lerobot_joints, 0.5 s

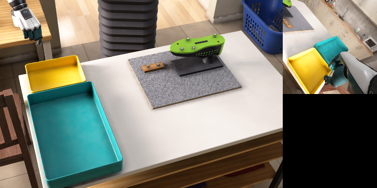R joints 35 37 92 60 -96 -31, 530 -375 1080, -1 0 -100, 76 65 0, 17, tips 15 24 124, 15 68 125, 6 43 74, -10 40 66, -21 39 59. Torso joints 442. Base. Camera 1840 24 2097, -70 3 -71, 0 100 4
{"j1.pos": 35.2, "j2.pos": 37.1, "j3.pos": 91.5, "j4.pos": 60.3, "j5.pos": -95.8, "j6.pos": -30.7, "grip.pos": 18, "thumb_x.pos": 14.8, "thumb_y.pos": 23.7, "thumb_z.pos": 124.2, "index_x.pos": 15.2, "index_y.pos": 68.1, "index_z.pos": 125.2, "middle_x.pos": 6.3, "middle_y.pos": 43.3, "middle_z.pos": 74.2, "ring_x.pos": -10.0, "ring_y.pos": 40.0, "ring_z.pos": 66.1, "little_x.pos": -21.3, "little_y.pos": 39.4, "little_z.pos": 59.1, "t1.pos": 442.4, "forward.pos": 0.0, "left.pos": 0.0, "turn_left.pos": 0.0}

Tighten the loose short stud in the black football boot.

{"j1.pos": 51.6, "j2.pos": 28.5, "j3.pos": 67.6, "j4.pos": 56.7, "j5.pos": -104.7, "j6.pos": -57.4, "grip.pos": 0, "thumb_x.pos": 16.5, "thumb_y.pos": 43.8, "thumb_z.pos": 119.9, "index_x.pos": 17.3, "index_y.pos": 50.3, "index_z.pos": 120.8, "middle_x.pos": 6.4, "middle_y.pos": 43.8, "middle_z.pos": 72.3, "ring_x.pos": -9.9, "ring_y.pos": 40.7, "ring_z.pos": 64.3, "little_x.pos": -21.5, "little_y.pos": 39.3, "little_z.pos": 58.1, "t1.pos": 442.5, "forward.pos": 0.0, "left.pos": 0.0, "turn_left.pos": 0.0}
